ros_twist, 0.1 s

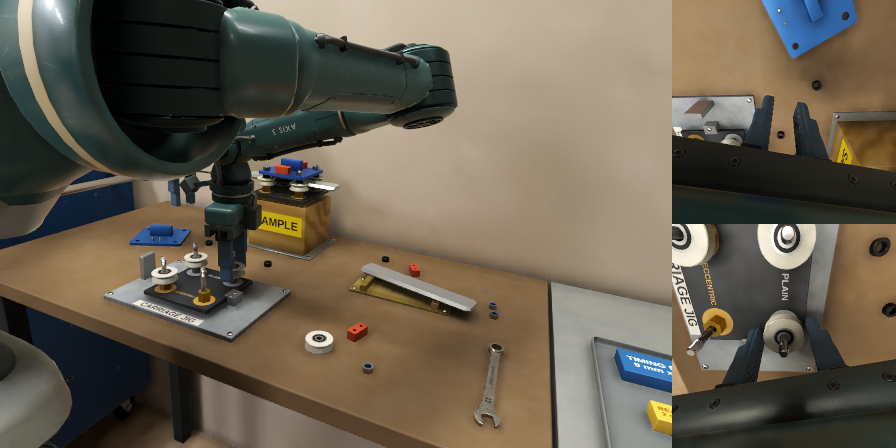R 344 -59 50, 0 1 -100, 97 25 1, 47. L 446 141 116, -1 -1 -100, 97 -25 0, 23. Base. Camera -208 -482 365, 87 38 -32, 41 -91 6

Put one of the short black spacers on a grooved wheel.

right_twist: {linear: {x: 0.000, y: 0.000, z: 0.118}, angular: {x: 0.00, y: 0.00, z: 0.00}}
right_gripper: {position: 0.054}
left_twist: {linear: {x: 0.000, y: 0.000, z: 0.000}, angular: {x: 0.00, y: 0.00, z: 0.00}}
left_gripper: {position: 0.023}
cmd_vel: {linear: {x: 0.000, y: 0.000}, angular: {z: 0.00}}
